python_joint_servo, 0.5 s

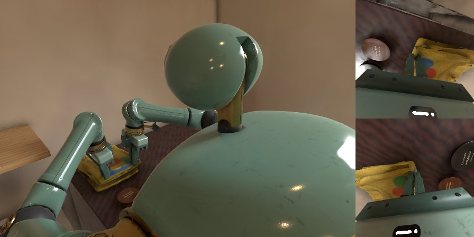R joints 87 21 -67 88 115 -121 14, 558 -68 70, 13 12 -98, -99 1 -13, 5. L joints 77 11 -52 86 112 -140 23, 560 46 69, 13 -12 -98, 99 3 13, 7. Torso joints 273. Base. Camera -72 265 487, 69 -64 -35, -70 -72 -6
right.servo_j([1.521, 0.362, -1.169, 1.544, 1.999, -2.117, 0.244])
right.gripper.move(0.005)
left.servo_j([1.351, 0.201, -0.904, 1.499, 1.958, -2.437, 0.397])
left.gripper.move(0.007)
torso.move(0.273)
base.move(0.000, 0.000, 0.000)

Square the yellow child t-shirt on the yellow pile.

right.servo_j([1.560, 0.368, -1.178, 1.558, 2.049, -2.135, 0.274])
right.gripper.move(0.027)
left.servo_j([1.397, 0.213, -0.929, 1.513, 2.021, -2.446, 0.438])
left.gripper.move(0.028)
